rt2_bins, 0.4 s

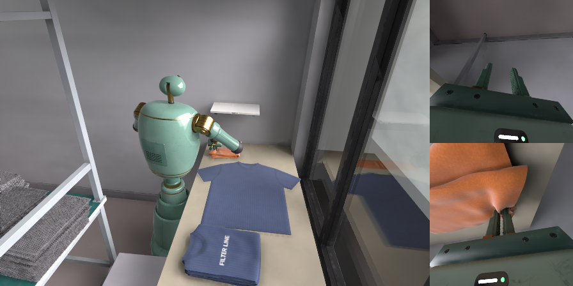R 477 -104 828, 45 16 -88, -33 94 1, 7. L 318 160 813, 31 1 -95, -2 100 0, 39. Base. Camera -1191 -948 1877, 79 40 -47, 46 -89 1

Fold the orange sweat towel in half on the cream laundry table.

0 128 127 129 128 128 128 245 128 128 128 128 128 128 164 128 128 128
